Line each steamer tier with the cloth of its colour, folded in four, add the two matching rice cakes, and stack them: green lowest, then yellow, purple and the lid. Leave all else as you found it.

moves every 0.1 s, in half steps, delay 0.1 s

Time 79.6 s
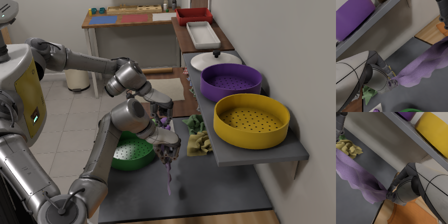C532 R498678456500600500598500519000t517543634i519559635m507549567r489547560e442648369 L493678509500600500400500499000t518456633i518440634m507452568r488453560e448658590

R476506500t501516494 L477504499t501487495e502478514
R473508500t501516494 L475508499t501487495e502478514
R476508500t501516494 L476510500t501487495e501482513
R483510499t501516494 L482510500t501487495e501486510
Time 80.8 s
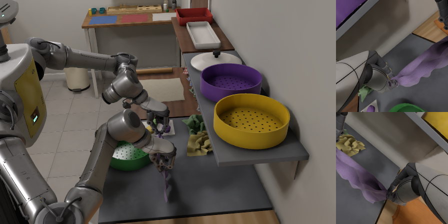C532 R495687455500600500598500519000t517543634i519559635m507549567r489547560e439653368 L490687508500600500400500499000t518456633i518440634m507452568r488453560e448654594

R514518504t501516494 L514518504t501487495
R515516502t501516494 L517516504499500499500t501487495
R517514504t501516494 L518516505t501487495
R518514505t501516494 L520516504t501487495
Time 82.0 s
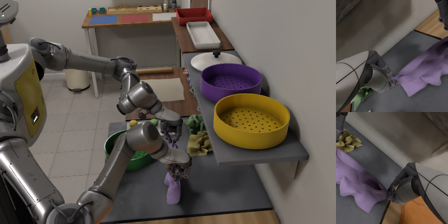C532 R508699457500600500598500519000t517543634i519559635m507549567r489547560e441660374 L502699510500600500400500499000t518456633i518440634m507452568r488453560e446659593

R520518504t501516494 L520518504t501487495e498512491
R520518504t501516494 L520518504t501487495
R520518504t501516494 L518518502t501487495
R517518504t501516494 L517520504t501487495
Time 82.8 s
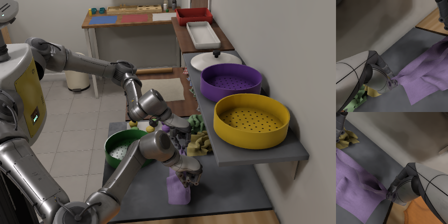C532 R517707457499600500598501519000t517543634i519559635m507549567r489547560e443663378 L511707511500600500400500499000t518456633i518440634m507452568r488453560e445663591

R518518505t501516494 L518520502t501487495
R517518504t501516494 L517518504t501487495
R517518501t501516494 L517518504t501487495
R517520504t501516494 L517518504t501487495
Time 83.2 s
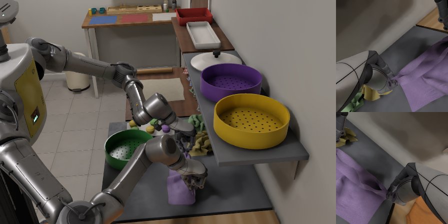C532 R521712458500600500598500519000t517543634i519559635m507549567r489547560e444665380 L516712511500600500400500499000t518456633i518440634m507452568r488453560e445664589

R517520504t501516494 L517520504t501487495
R517518504t501516494 L517520504t501487495
R515518502t501516494 L517520504t501487495
R517518504t501516494 L517518504t501487495
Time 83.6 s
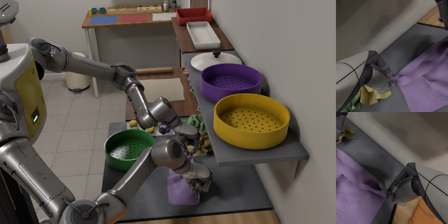C532 R525716459500600500598500519000t517543634i519559635m507549567r489547560e445667383 L520716511500600500400500499000t518456633i518440634m507452568r488453560e445665587

R517518501t501516494 L517518504t501487495e505500490
R510512502t501516494 L510512502t501487495
R503504503t501516494 Lt501487495
R499498501t501516494 Lt501487495
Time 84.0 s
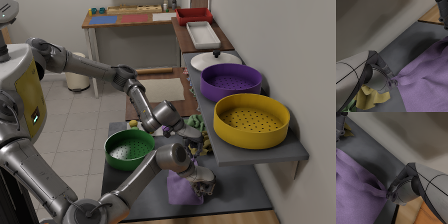C532 R528720459500600500598500519000t517543634i519559635m507549567r489547560e445669385 L523720512500600500400500499000t518456633i518440634m507452568r488453560e446666585

Rt501516494 L497496503t501487495
Rt501516494 Lt501487495
Rt501516494 Lt501487495
Rt501516494 Lt501487495
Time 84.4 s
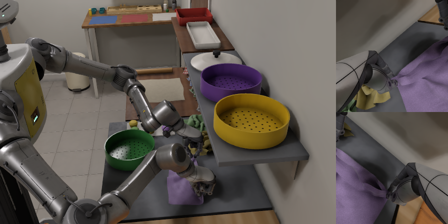C532 R528720459500600500598500519000t517543634i519559635m507549567r489547560e445669385 L523719512500600500400500499000t518456633i518440634m507452568r488453560e446666586

R499498501t501516494 L500500500t501487495
R500502503500504500500t501516494 L507502502t501487495
R501506501500508500500t501516494 L513506502t501487495
R501508501500508500500t501516494 L513508502500502500500t501487495
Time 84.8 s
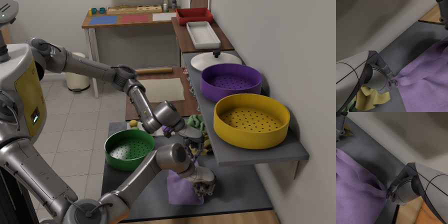C532 R529720459500600500599500517000t517543634i519559635m507549567r489547560e445669386 L524720512500600500400500499000t518456633i518440634m507452568r488453560e446666585

R500508503499508499500t501516494 L510508502t501487495
R498506504499508499500t501516494 L506506503t501487495
R497506503500508500500t501516494 L503506503t501487495
R496508501t501516494 L501508501499502499500t501487495
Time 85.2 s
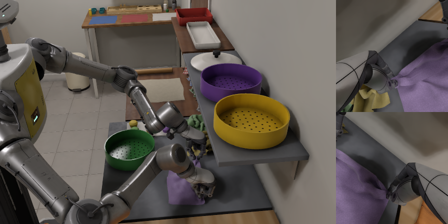C532 R529722459500600500599500511000t517543634i519559635m507549567r489547560e445671388 L526722512500600500400500500000t518456633i518440634m507452568r488453560e446666584

R493508501500504500500t501516494 L499508501t501487495
R490508501t501516494 L497508503500500500500t501487495
R487508501t501516494e499502501 L497508503t501487495
R484508501500502500500t501516494e496502498 L496510501t501487495
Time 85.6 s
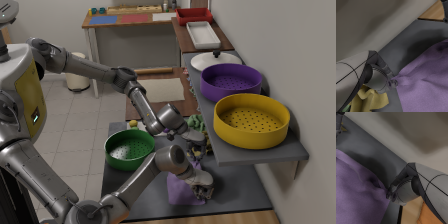C532 R528724459500600500600500509000t517543634i519559635m507549567r489547560e445673388 L527724512500600500400500500000t518456633i518440634m507452568r488453560e446667584

R482508500t501516494e494508500 L496512501t501487495
R479512500500502500500t501516494e493510498 L494514503t501487495
R482510500t501516494 L496508501t501487495
R489504499500502500500t501516494 L496504501t501487495
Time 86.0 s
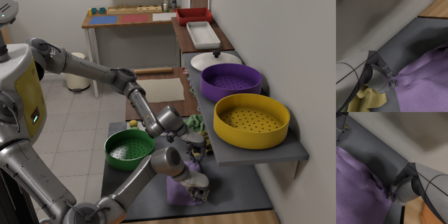C532 R524727459500600500600500507000t517543634i519559635m507549567r489547560e443674387 L526726512500600500400500500000t518455633i518439634m507452568r488453560e445668583

Rt501516494 Lt501487495
Rt501516494 Lt501487495
Rt501516494 Lt501487495
R496502501t501515495i501486495m500500501r500499501 L496502501t501488496i502512496m500500501
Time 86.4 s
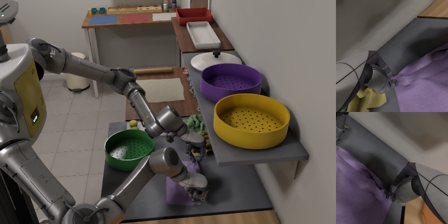C532 R524727459500600500600500506000t517543634i519559635m507549567r489547560e442674387 L526726512500600500400500500000t518455633i517439634m507452568r488453560e445669583

R490502501t501508497i500493497m500499505r500498504 L490502501t500495498i501507498m500501504r501502504
R489502499t499499500i499501500m500496507r500499507 L487504501t499505500i500499500m500501505r501503508
R489502499t499492500i498508501m499499510r500498509 L487504501t498511501i499494501m499501510r500501508
Rt499495500i498505501r500498507 L490502501t498510501i499495501m499500506r500501506
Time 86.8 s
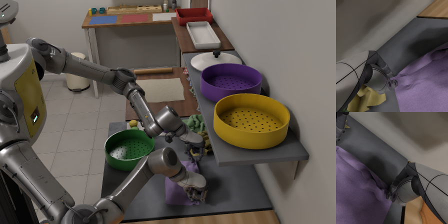C532 R522727459500600500600500507000t517542634i518559635m507546573r489545565e442675386 L525727512500600500400500500000t518456633i517439634m507453572r489456566e445669584

R493500501t498491501i498508501m500501505 L491502502t498513502i499492501r500501505
R493502501 L491502502t498511502i499497500m500500502r500501503
R493502501t498491500i498510500m500500502r500500501 L491502502t498514501i500495500m500500502
R494502500t499494500i499507501 L491504502t498511501i500498500m500500502
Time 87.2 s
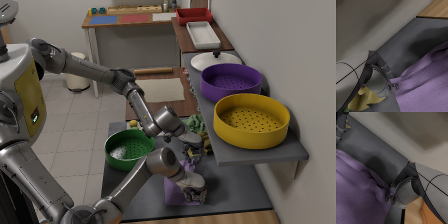C532 R521727459500600500600500506004t516535634i517565635m507547580r489543571e441675386 L523726512500600500400500500008t516466634i516432635m507453578r489456571e444669584

R494502500t499491500i499510501 L491504502t498513501i500495500m500500502
R493500501i499508501 L491504502t498509501i499497500
R493502501t499491500i499512500 L491504502t498511500i499495500
R494502500t499494500i499509500 L493504504t499508500
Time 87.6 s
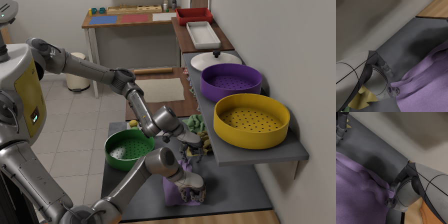C532 R520727459500600500600500507016t515527634i516572635m507547581r489543571e441675385 L522726512500600500400500500019t514475634i516427635m507453580r489456571e444670585

R494502500t499493500i499511500 L493504504t498510500i500495500
R493500501t499493500i499508500 L491504502t499507500
R493500501t499493500i500501500 L490504501t499507500i500495500
R494500500t500502500i501496500m500500499
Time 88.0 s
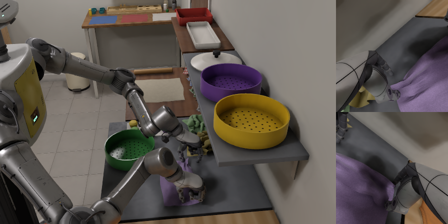C532 R519727459500600500600500507029t514520634i515584635m507547581r489543571e440675385 L521726512500600500400500500028t513482634i516422635m507453580r489456571e444670585

Rt501512499i502488499m500500497r500500498 L494502503t499503501
Rt502519497i502483497m500500496r500500497 Lt500501501
Rt502519497i502484497r500500497 Lt500500501
Rt501511498i501492498m500500497r500500497 Lt500499500
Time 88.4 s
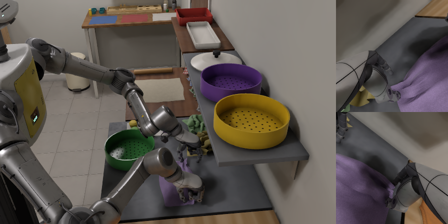C532 R519727459500600500600500507005t516535632i518568633m507547577r489543569e440675385 L521726512500600500400500500032t513484634i516419635m507453580r489456571e443670586

Rt499502501i499500501m500500497r500500497 Lt500498500
Rt499497501m500500497r500500497 Lt500497500
Rt499496502i499504502m500500497r500500497 Lt501496500
Rm500500497r500501498 Lt501496500
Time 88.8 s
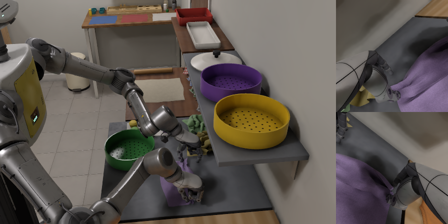C532 R519727459500600500600500507004t517537632i517567634m507547574r489543566e440675385 L521726512500600500400500500031t513484634i516419635m507453580r489456571e443670586

Rt499498501m500500499 L499504501t501495500
Rm500500501r500501501 Lt501495500
Rm500500503r500500502 Lt501494500
R499500501i499501500m500500503r500500503
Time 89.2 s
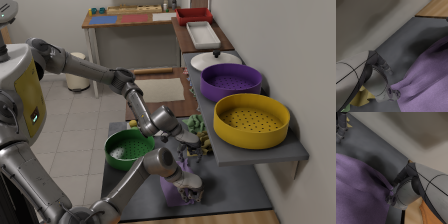C532 R519727459500600500600500507006t516535633i517570635m507547573r489545565e440675385 L520726512500600500400500500029t513481634i516419635m507453580r489456571e443670586

Rt499498501m500500503 L499502501t500497500i500498500
Rm500500503r500500502 L499500501
R497498500t499497501i500501501r500499502 L497498503t500500499i500497500
R494498500t499493501i500504501m500500502r500499502 L494498503t500501500i500497500
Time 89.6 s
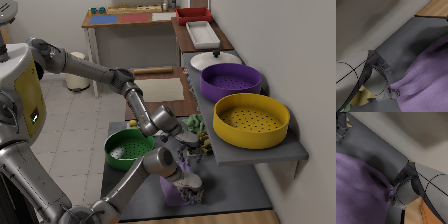C532 R519727459500600500600500507007t516535634i516571635m507547576r489544567e440675385 L520726512500600500400500500028t514480634i516418635m507453580r489456571e444670586

R492498500i500502500m500500502r500499503 Lt500502500i500498500
Rt499491500i500505500m500500502r500500503 L493498501t499505500i500497500
R494500500t500496500i499500500m500500502 L492498500i500499500
R492500500t499494500i500503500m500500502 L492498500t499508500i500496500
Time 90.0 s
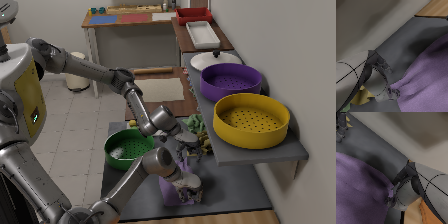C532 R518727459500600500600500507017t515528634i517575635m507547579r489543571e440675384 L520726512500600500400500500032t513482634i516415635m507453580r489456571e443670586

Ri500501500 L493498501t499504500i500499500
R493500498t499492500i500505500 L493498501t499505500i500496500e503494503
R494500500t499495500i500502500 L493498501t500501500i500498500
R493498501t499492500i500505500 L493498501t499504500i500495500
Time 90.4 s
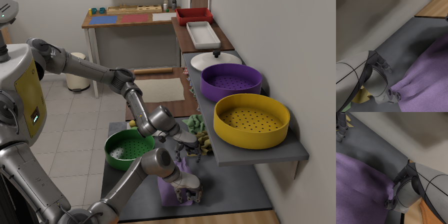C532 R517727458500600500600500506023t514523634i516578636m507547580r489544571e439676384 L518726512500600500400500500039t512488634i516412635m507453580r489456571e443670587

R493498501t499495500i500503500 L491498502t500501500i500498500
R492498500t499493500i500506500 L491498502t499504500i500495500
Rt499491500i500508500
Rt498489500i500509500
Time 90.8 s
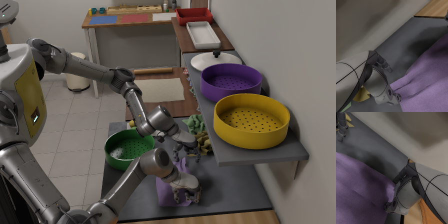C532 R516727458500600500600500506032t513516634i516583636m507547580r489544571e438676383 L517726512500600500400500500044t512491634i516407635m507453580r489456571e443670588

Rt499491499i500505500
Rt500499500
Rt501504500 L497498500
hold
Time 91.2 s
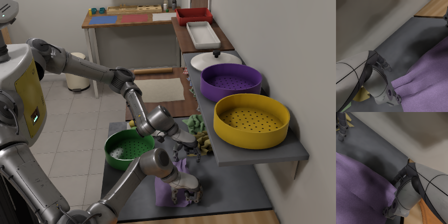C532 R516727458500600500600500506044t512508634i516590636m507547580r489544571e438676383 L517726512500600500400500500047t512492634i516405635m507453580r489456571e443670588

hold
hold
hold
R497486500 L497488500
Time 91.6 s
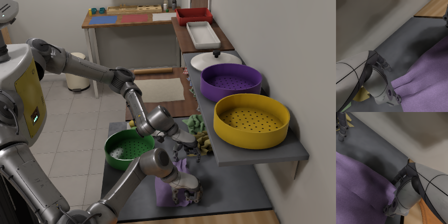C532 R516727458500600500600500507040t512512634i516590636m507547580r489544571e438676383 L517726512500600500400500500047t512492634i516405635m507453580r489456571e443670588

R497474500 L496476501
R497470500 L494472503
R496474501i500498500 L494478503i500502500
R496482498500498500500t500499500i500499500 L494484503t500501500i500501500
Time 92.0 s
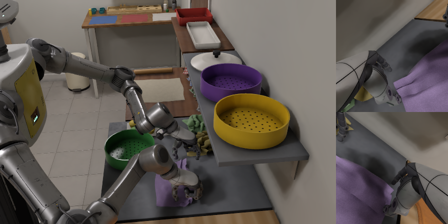C532 R515722458500600500600500507040t512512634i516590636m507547580r489544571e439674382 L516722512500600500400500500047t512492634i516405635m507453580r489456571e443669589

R497488497500496500500t500504500i500495500m500500499r500500499 L494488503t500496500i500505500m500500499r500500499
R496490498500496500500t500499500i500499500m499500500r499500500 L494488503t500501500i500501500m500500499r500501500
R494490500500496500500t501503500i500496500r499500500 L494490503t500497500i500504500m500500501r500501500
R493490498500496500500t501503500r500500501 L493490504t500497500i500504500m500500501
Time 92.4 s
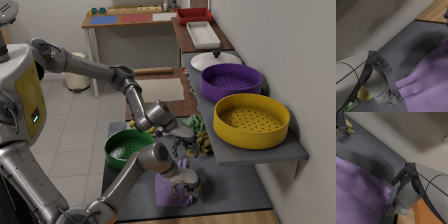C532 R515720457500600500600500509037t512513634i516586636m507547580r489544571e439673381 L516720513500600500400500500044t512491634i516409635m507453580r489457571e443668590

R494490497500496500500i500496500r501500500 L491492505500498500500t501495500i500505500
R494492497500496500500i500497500 L490492507t501493500i500505500r500499500
R494492497499496499500t501502500i500496500 L490494507t500499500m500500499
R493492495499496499500 L490494507t500494499i501509499m500500497r500499498
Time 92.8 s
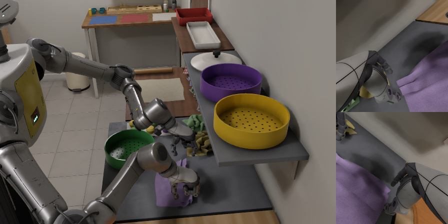C532 R514718457500600500599500512032t513516634i516583636m506547580r490544571e439671379 L514718513500600500400500500036t513486634i516414635m507453581r489457571e443668591

R492494497500496500500t501503500i500496500 L490494507t500501500i500502500m500500499r501500500
R492494497500496500500t501503501i500496500 L488494505t500498500i500504500m500500501r500500501
R493494495500496500500t501503501i500495500 L488494505t501497500i500503500
R492496494500496500500t501504500 L488494508t501492500i500504500
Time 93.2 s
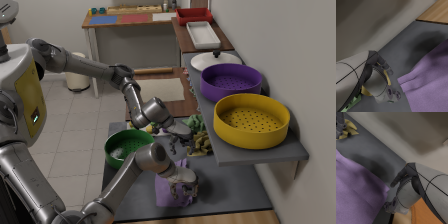C532 R513717456500600500599500515027t513519634i517579636m506547580r490544571e438670378 L512718514500600500400500500032t513484634i516419635m507453580r489456571e442668592

R492496494500496500500t501505500i500496500 L488496508500498500500t502490500i500504500
R490496495500496500500t501505500i499497500 L487498509t501491500i499504500
R490496495500496500500t501505500 L488498508t501497500i500504500
Rt500502499i500497499 L491498505t501497500i500503500
